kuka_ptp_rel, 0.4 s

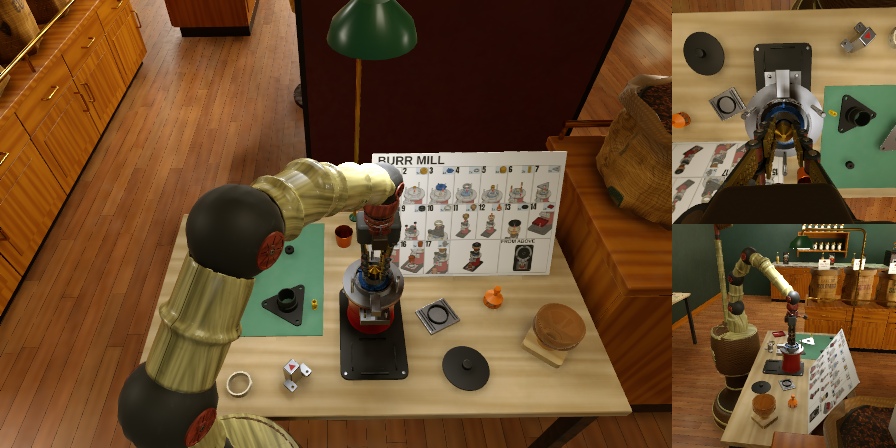R joints 62 8 27 91 0 54 144, 291 -491 213, 0 0 -100, 45 90 0, 25. Torso joints 144. Base. Camera -230 -119 1084, 59 -31 -75, -47 -88 -1

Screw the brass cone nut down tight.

PTP_REL {A1 0.19, A2 0.03, A3 0.01, A4 -0.01, A5 0.15, A6 -0.01, A7 12.49}
GRIP(39.9)
